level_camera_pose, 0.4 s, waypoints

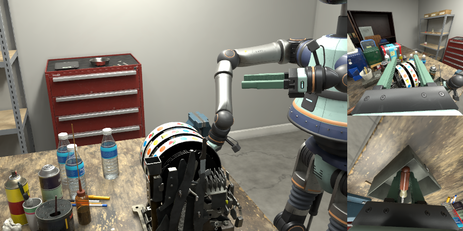R 98 690 1212, -32 95 7, -53 -12 -84, 22. L 181 242 871, -96 8 28, 28 -3 96, 48. Camera 1540, -1 35 94, 100 2 0
R525672553468595507447488416022 L545560468404508528528497596048

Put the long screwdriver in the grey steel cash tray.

R525674553468595506447488416000 L545560468405509528528498596048
